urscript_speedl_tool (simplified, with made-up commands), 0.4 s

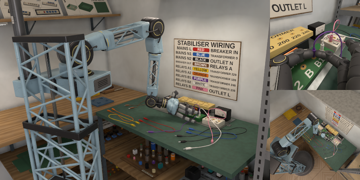R 348 609 1498, 96 26 -13, -14 4 -99, 3, tips 0 -17 160, 30 93 177, 0 10 161, -30 94 177. Camera 1505, -1 29 96, 100 5 0

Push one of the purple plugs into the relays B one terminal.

speedl(in_tool([-0.002, 0.000, 0.001, 0.00, 0.00, 0.00]), a=5)
rq_move(255)
set_thumb([0.000, 0.015, -0.012])
set_index([0.000, 0.006, -0.002])
set_middle([0.000, -0.021, -0.019])
set_ring([0.000, 0.008, -0.005])
